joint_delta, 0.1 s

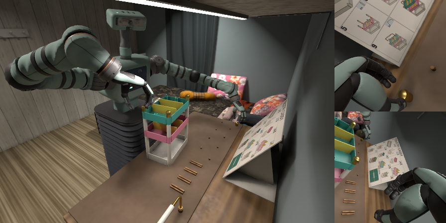R joints 83 97 -56 93 153 -83 -10, 485 -353 1178, 6 7 -100, 61 79 9, 30, tips 13 18 104, 18 61 105, 4 61 105. L joints 53 55 -42 65 92 -58 4, 635 345 859, 0 0 -100, -92 39 0, 31, tips 13 -18 104, 18 -61 106, 4 -61 105. Torso joints 248. Base. Camera 815 -660 1374, -53 72 -44, 81 59 -2

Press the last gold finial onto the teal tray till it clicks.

R500500500500500500500499t500500500i500501500m500500500 L494487500482496513482491t500496501i500506500m500504501 B500500500
